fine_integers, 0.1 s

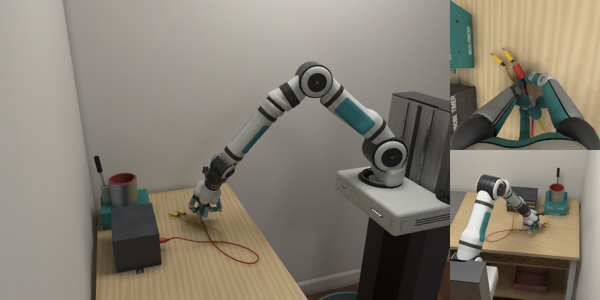R 656 -252 45, 28 -43 -86, -47 72 -51, 39, tips 0 28 100, 10 -2 147, 16 22 108, -16 21 108, -10 -2 146. Base. Camera 906 969 773, -26 -89 -37, -96 28 -1
65626,-25214,4468,-8295,27686,-7612,3856,0,2819,10017,1040,-184,14664,1608,2163,10840,-1596,2141,10827,-970,-212,14645,0,0,0

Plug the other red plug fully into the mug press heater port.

65253,-26402,4584,-8465,27446,-7762,3845,0,2791,9951,248,-38,14242,1602,2193,10877,-1598,2162,10877,-246,-117,14227,-5,-1,0
